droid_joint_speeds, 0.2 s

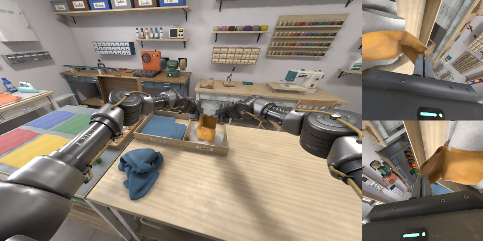R joints 96 9 -110 53 -29 0 42, 827 -44 1032, 66 41 -63, -69 0 -72, 2. L joints 96 8 -112 53 -27 1 43, 828 42 1031, 66 -41 -63, 69 0 73, 2. Torso joints 737. Base. Camera 136 20 1451, 80 19 -57, 23 -97 0

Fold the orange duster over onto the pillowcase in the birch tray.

[-0.05, 0.03, -0.01, 0.06, 0.08, -0.08, -0.02, 0.99, -0.05, 0.01, 0.05, 0.01, 0.01, -0.06, -0.06, 0.99, 0.001, 0.000, 0.000, 0.00]
